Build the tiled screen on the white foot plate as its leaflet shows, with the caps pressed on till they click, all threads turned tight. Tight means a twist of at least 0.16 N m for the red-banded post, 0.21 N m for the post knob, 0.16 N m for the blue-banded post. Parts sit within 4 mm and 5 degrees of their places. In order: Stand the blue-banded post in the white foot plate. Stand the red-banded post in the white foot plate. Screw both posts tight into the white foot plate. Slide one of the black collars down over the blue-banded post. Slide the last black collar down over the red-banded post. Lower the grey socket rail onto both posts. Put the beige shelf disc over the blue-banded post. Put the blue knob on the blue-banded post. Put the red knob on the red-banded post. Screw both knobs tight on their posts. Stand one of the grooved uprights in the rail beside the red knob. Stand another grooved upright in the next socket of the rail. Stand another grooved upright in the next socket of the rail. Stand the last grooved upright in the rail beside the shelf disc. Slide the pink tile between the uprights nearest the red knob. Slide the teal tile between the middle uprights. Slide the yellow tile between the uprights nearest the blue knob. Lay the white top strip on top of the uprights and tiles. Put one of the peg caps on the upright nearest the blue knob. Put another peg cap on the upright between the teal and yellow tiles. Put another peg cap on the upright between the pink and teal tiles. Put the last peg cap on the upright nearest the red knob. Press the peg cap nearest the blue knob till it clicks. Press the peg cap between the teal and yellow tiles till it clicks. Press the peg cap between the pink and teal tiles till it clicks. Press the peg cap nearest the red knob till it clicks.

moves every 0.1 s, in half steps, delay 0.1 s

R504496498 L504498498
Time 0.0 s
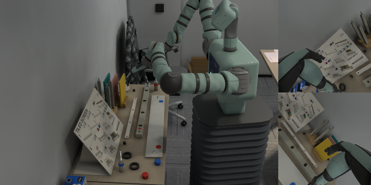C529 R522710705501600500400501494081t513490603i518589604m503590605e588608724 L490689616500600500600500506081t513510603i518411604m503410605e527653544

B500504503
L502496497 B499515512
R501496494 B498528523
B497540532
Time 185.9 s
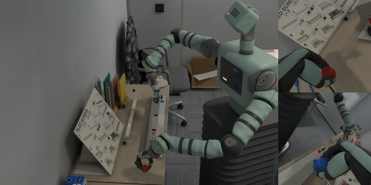C529 R515733647500600499516499401025t513519604i518557605m503557605e552668725 L496765543500600500594500465024t513481604i517445605m504443605e585708509

Re497496493 Le498478522
Re497492493 Le499474525
Re497490493 Le497472528
Re498490492 Le497470528
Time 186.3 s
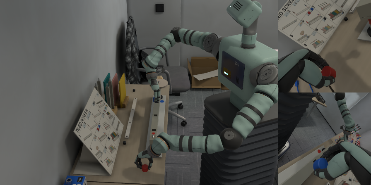C529 R515733647500600499516499401025t513519604i518557605m503557605e552666724 L496765544500600500594500465024t513481604i517445605m504443605e585703513

Re498490492 Le494470529
Re498490492 L503498499e494470529
Re500492493 Le493474526
R503496499e499494494 L503496499e493478524
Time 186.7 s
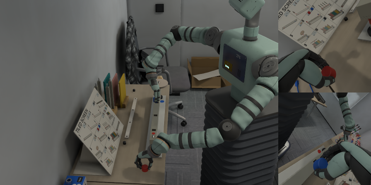C529 R515733647500600499516499401025t513519604i518557605m503557605e552663723 L496765544500600500594500465024t513481604i517445605m504443605e584696519

Re499494494 Le494484517
R503494499
hold
hold
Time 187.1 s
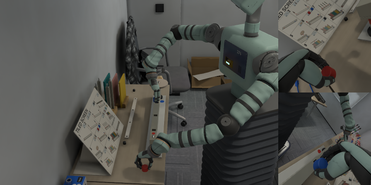C529 R515733647500600499516499401025t513519604i518557605m503557605e552662722 L496765544500600500594500465024t513481604i517445605m504443605e584693522

hold
hold
R503496499 L518488490500492500500
L537480483500482500500
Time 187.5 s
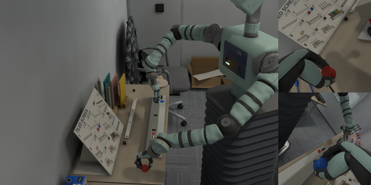C529 R515733647500600499516499401025t513519604i518557605m503557605e552662722 L496765543500600500594500466024t513481604i517445605m504443605e584693522

L552474476500474500500
L562470472502468501500
L566468470502466501500
L567466468501466498500
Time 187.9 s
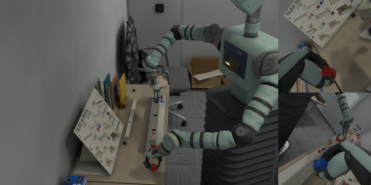C529 R515733647500600499516499401025t513519604i518557605m503557605e552662722 L508759538500600500599500487024t513481604i517445605m504443605e596696510

L565466467501464498500
L565468467500464500500
L567468468500464500500
L568468467500464500500
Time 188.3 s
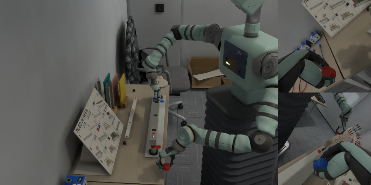C529 R515733647500600499516499401025t513519604i518557605m503557605e552662722 L522752531499600500599501514024t513481604i517445605m504443605e611700503

L568470467501464498500
L567470468499466497500
L567470468499466497500
L567470468501464498500
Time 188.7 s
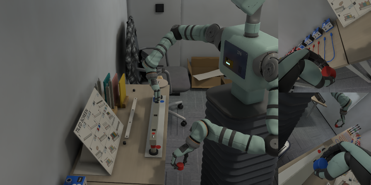C529 R515733647500600499516499401025t513519604i518557605m503557605e552662722 L537746524499600500592501540024t513481604i517445605m504443605e625703501

L568470469501464498500
L568470469499464497500
L566470470498466499500
L560472471498468499500
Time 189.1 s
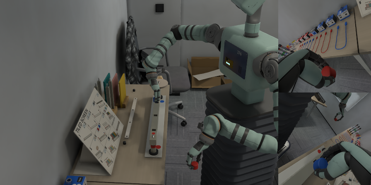C529 R515733647500600499516499401025t513519604i518557605m503557605e552662722 L551739517499600500577500563024t513481604i517445605m504443605e637705501

L549478478499474497500e529506513
L536486484501482498500
L520492491501490498500
hold
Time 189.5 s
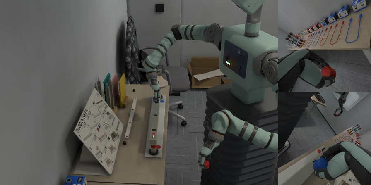C529 R515733647500600499516499401025t513519604i518557605m503557605e552662722 L560735513499600501565500576024t513481604i517445605m504443605e645706504

Rt501515496m500496499
hold
hold
hold
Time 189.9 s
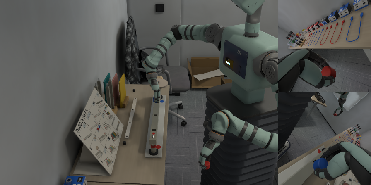C529 R515733647500600499516499401025t513519604i518557605m503557605e552662722 L561735512500600500565500576024t513481604i517445605m504443605e645707504

B501498496
B503490485
B506480470
L498494508498500499500 B508470456
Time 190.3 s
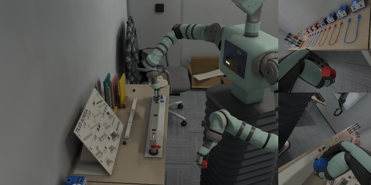C529 R515732652499600500513500401025t513520604i518557605m503557605e553662725 L557735516500600501567500574024t513481604i517445605m504443605e641707505

B510462444
B511457437
L499496506 B511454433
B511454432
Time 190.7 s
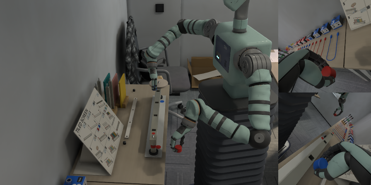C529 R514733687500600499495499400025t513520604i518557605m503557605e564662748 L531735546500600500579500561024t513481604i517445605m504443605e615707518

Lt503481495i500515495 B511457436
B510463444
B508471456
B505480470
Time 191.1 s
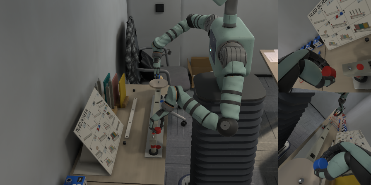C529 R521733723499600499476499403025t513520604i518557605m503557605e583662774 L511735581500600500589500545024t513481604i518445605m504443605e588707538

B502490486
hold
R502494489503500499500
hold
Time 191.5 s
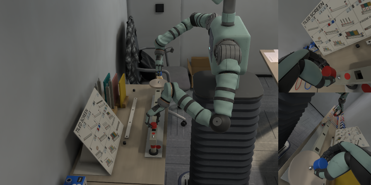C529 R524733730499600499473499404025t513520604i518557605m503557605e589662781 L508735588500600500591500542024t513481604i519445605m504443605e581706544

R501498503
L500496507
hold
hold
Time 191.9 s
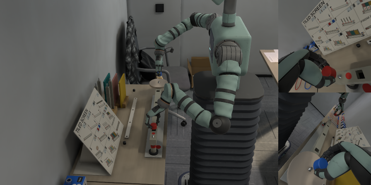C529 R524733729500600500473500404025t513520604i518557605m503557605e588662781 L508735587500600500591500542024t513481604i519445605m504443605e581707544

hold
hold
R500496496500492500500t500514497 L503476495500508500500
R500496496500484500500 L500454496500518500500
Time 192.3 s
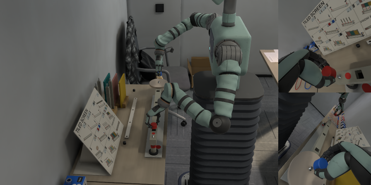C529 R524733729500600500474500404025t513520604i518557605m503557605e588662781 L508734587500600500591500541024t513481604i519445605m504443605e581707544

R499498497500478500500 L499452497500528500500
R499498497500472500500 L499462497500534500500
R500496496500468500500 L500488496502536501500
R500496496500468500500 L501520494502534501500
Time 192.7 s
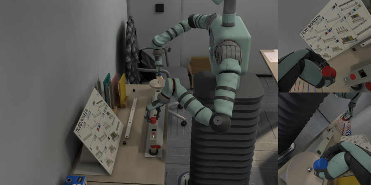C529 R523733728500600500492500400025t512519604i518557605m503557605e585664779 L508726587500600500598500519024t513481604i519445605m504443605e579701538

R499496494500468500500 L502550492500528500500
R499498494502470501500 L503566495500520500500
R500510496502472501500 L501562498500512500500
R499522497501476498500 L501548498
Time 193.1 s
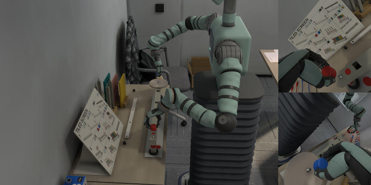C529 R523733727499600500516500401025t512519604i518557605m503557605e580666777 L508738586500600500600500500024t513481604i519445605m504443605e584697533

R501530498501486498500 L503524499
R503530499500492500500 L502504501502500501500
R503518499500478500500
R503504499502456501500
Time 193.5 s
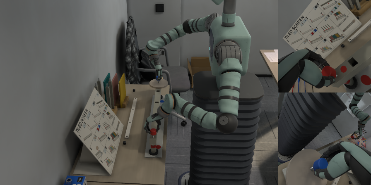C529 R523740727501600500529500404025t512519604i518557605m503557605e576671774 L508743586500600500600500499024t513481604i519445605m504443605e585698534

R503498499502430501500 Li498516495
R500496500500408500500t502517495m501495498
R500496500500400500500t502519495i499488497m501494498
R503496499502398501500t502521494i499487496m501493498
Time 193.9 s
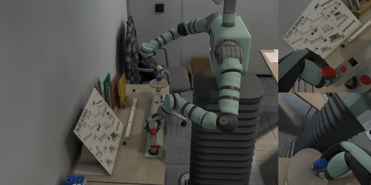C529 R523740727500600500577500436025t513520604i518557605m503557605e567673768 L508743586500600500600500499024t513481604i517445606m504443605e585698534

R503496499502398501500
R502496501501402498500
R502496501501420498500
R503496499502442501500
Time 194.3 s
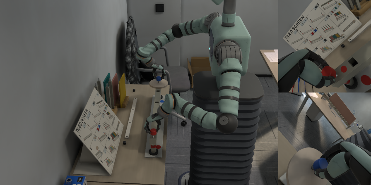C529 R522740727501600500600500506025t513520604i517557605m504557605e557673760 L508743586500600500600500499024t513481604i517445606m504444605e585698534

R503498499502470501500
R502498501
hold
R502498501500500500500
hold
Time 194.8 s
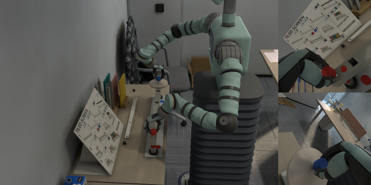C529 R522740728500600500597500525025t513520604i517557605m504557605e555672758 L508743586500600500600500499024t513481604i517445606m504444605e585698534

R503496499
hold
L502498501
Lt501480495i500516494m500504499
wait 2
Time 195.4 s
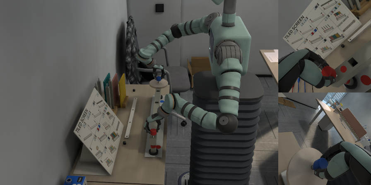C529 R522740727500600500597500525025t513520604i517557605m504557605e555672758 L508743586500600500600500499024t513481604i517445605m504444605e585698534

R502504504 L499504502
R504512505 L498512503
R503514502 L498514503
R502512501 L500512500
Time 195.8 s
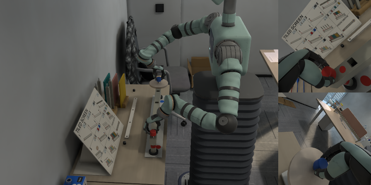C529 R523742728500600500597500525025t513520604i517557605m504557605e555673758 L507745586500600500600500499024t512481605i518446605m503444605e585699535

R502510501 L503512499
R503508499 L503512499
R503504499 L501506498
hold
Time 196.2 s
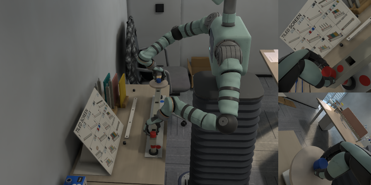C529 R523744728500600500597500525025t513519604i517557605m504556605e555675757 L507747586500600500600500499024t512482605i518446605m504444605e586700536

hold
R502502501500522500500 L501502498500522500500
R503502499500548500500 L503502499500548500500
R503502499500574500500t504521494 L503504502498574499500
